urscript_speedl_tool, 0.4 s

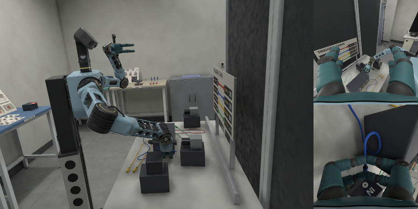R 23 543 1023, 12 77 62, 13 -64 76, 0, tips 19 -5 108, 19 5 109, -19 5 105, -19 -5 106. L -205 -12 1307, 57 7 -82, -82 4 -57, 112, tips 19 66 131, 19 -66 131, -19 -66 131, -19 66 131. Base. Camera 1434, -2 26 97, 100 8 0

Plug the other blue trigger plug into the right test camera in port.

speedl(in_tool([0.025, 0.021, -0.085, 0.81, -0.62, -0.23]), a=5) # right
rq_move(255) # right
set_thumb([0.000, 0.000, 0.000]) # right
set_index([0.000, 0.000, 0.000]) # right
set_middle([0.000, 0.000, 0.000]) # right
set_ring([0.000, 0.000, 0.000]) # right
speedl(in_tool([0.000, 0.000, 0.000, 0.00, 0.00, 0.00]), a=5) # left
rq_move(0) # left
set_thumb([0.000, 0.000, 0.000]) # left
set_index([0.000, 0.000, 0.000]) # left
set_middle([0.000, 0.000, 0.000]) # left
set_ring([0.000, 0.000, 0.000]) # left
set_base([0.000, 0.000, 0.000])
